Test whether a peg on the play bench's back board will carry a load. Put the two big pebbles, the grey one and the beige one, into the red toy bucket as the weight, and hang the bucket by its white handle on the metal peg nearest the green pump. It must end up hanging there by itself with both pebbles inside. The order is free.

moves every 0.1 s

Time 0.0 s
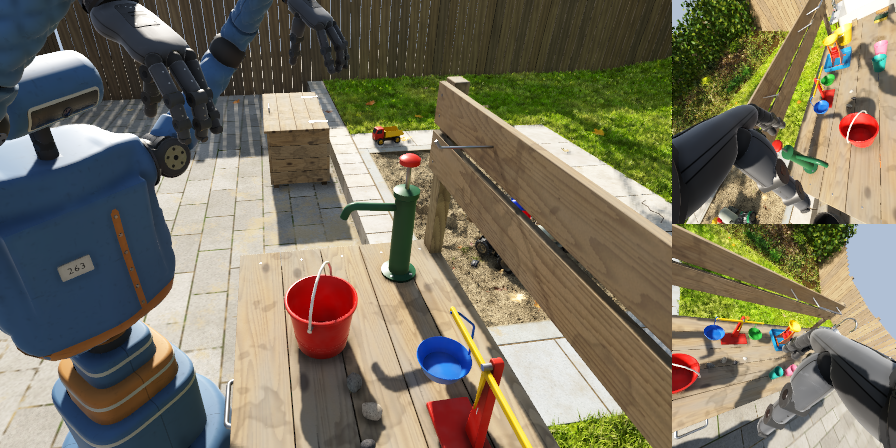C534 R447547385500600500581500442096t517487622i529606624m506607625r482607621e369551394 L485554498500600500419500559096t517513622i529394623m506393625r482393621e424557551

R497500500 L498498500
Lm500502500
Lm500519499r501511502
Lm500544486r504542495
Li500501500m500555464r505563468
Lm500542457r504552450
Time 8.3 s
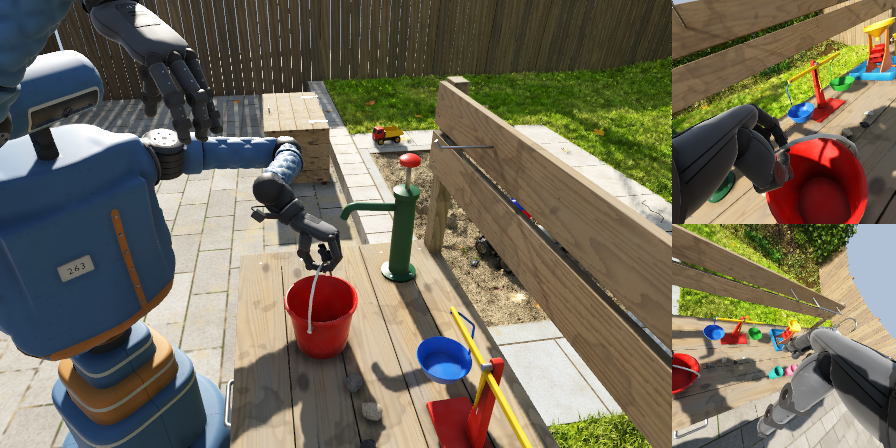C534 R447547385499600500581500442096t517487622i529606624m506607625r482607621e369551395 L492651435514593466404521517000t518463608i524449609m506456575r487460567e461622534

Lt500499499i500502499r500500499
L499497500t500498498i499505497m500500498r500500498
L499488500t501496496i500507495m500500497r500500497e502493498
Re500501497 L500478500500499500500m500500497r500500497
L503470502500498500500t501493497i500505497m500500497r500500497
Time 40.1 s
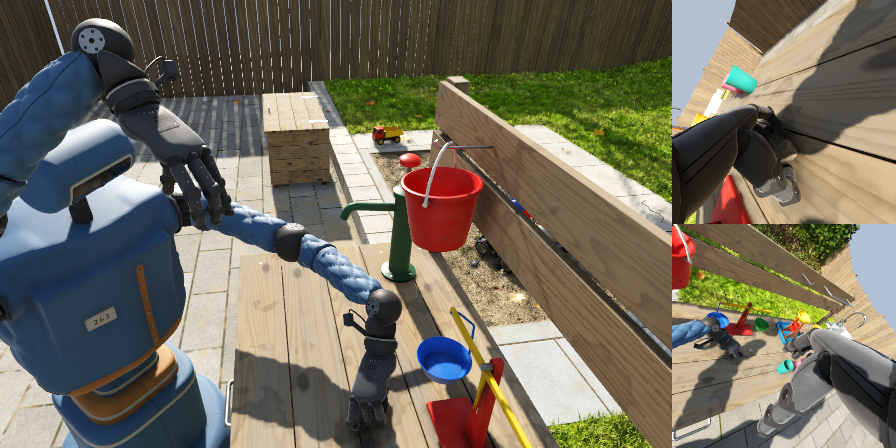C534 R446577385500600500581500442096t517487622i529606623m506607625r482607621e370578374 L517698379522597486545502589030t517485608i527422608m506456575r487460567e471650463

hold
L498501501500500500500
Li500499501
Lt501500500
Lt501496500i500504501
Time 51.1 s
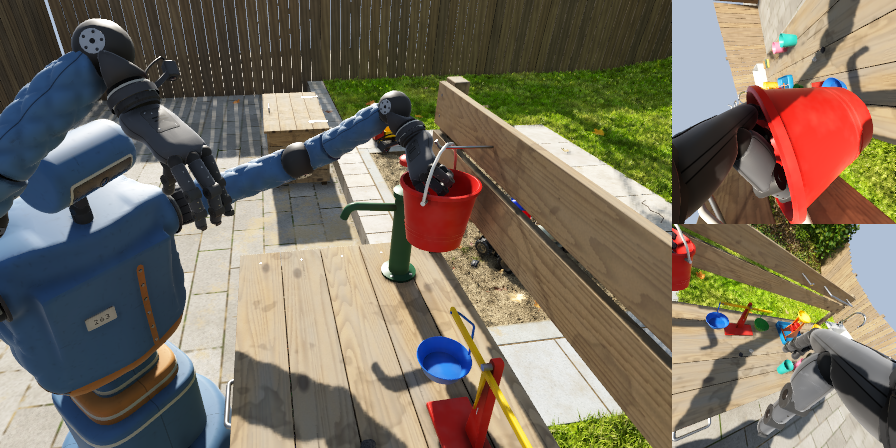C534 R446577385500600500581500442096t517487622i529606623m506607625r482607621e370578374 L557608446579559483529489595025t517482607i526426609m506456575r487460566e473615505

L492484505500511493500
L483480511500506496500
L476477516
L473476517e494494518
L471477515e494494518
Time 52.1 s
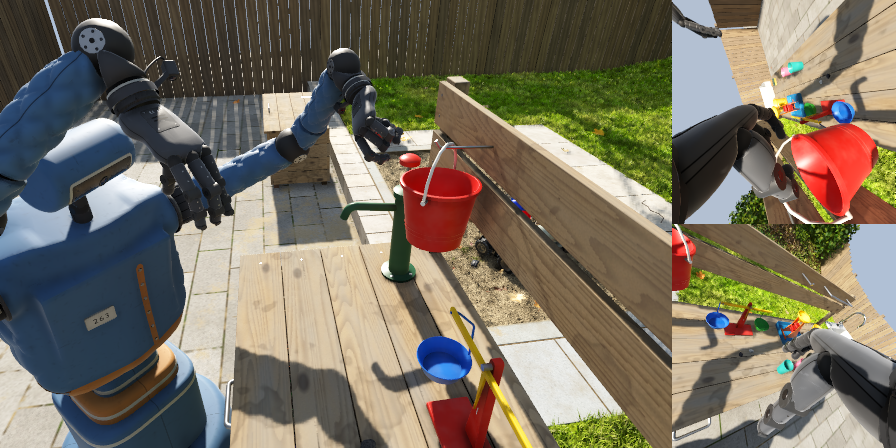C534 R446577385500600500581500442096t517487622i529606623m506607625r482607621e370578374 L527586454580554475538486591025t517482607i526426609m506456575r487460566e467612522

L477490496
L488495498
hold
hold
hold
hold
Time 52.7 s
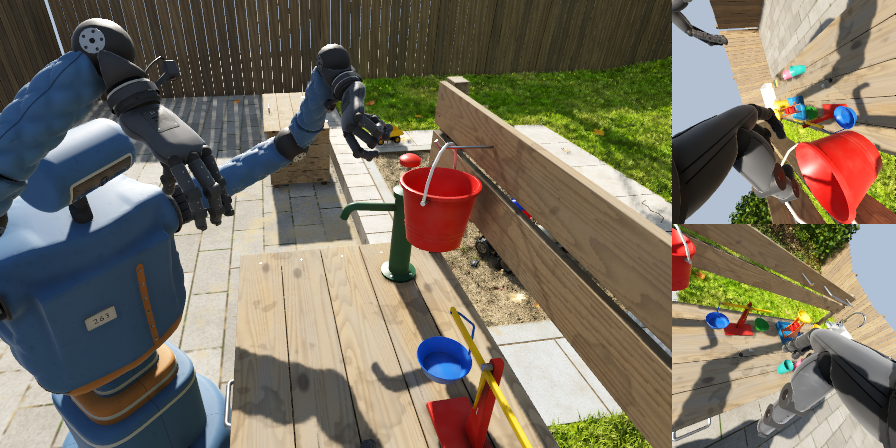C534 R446577385500600500581500442096t517487622i529606623m506607625r482607621e370578374 L523585454580554475539486591025t517482607i526426609m506456575r487460566e467611523

hold
L499498498
hold
hold
hold
hold
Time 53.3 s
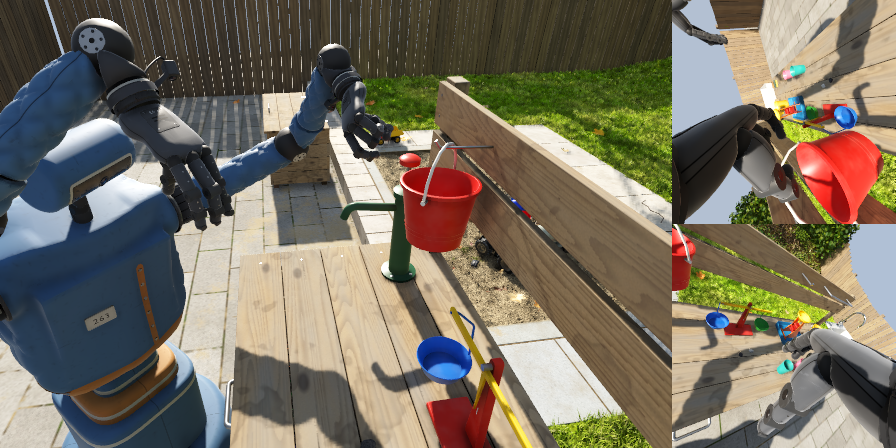C534 R446577385500600500581500442096t517487622i529606623m506607625r482607621e370578374 L523585453580554475539486591025t517482607i526426609m506456575r487460566e467611522

hold
hold
hold
hold
hold
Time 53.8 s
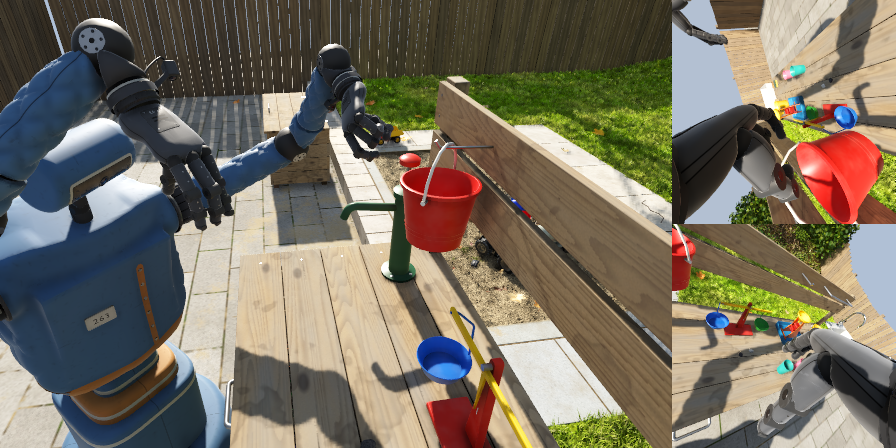C534 R446577385500600500581500442096t517487622i529606623m506607625r482607621e370578374 L523585453580554475539486591025t517482607i526426609m506456575r487460566e467611522

done
